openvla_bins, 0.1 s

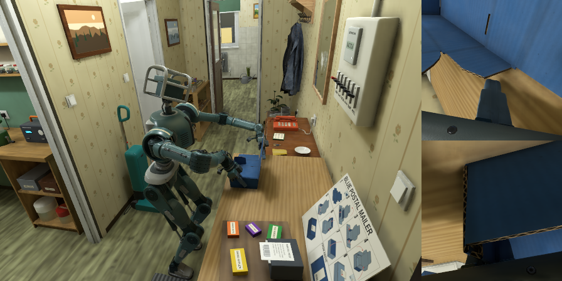R 190 243 1350, 64 74 22, 22 -44 87, 8. L 349 112 1583, 6 92 -40, 18 38 91, 0. Base. Camera 856, -7 -89 -44

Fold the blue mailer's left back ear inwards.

128 128 128 128 128 128 0 119 127 127 129 125 122 1 128 128 128
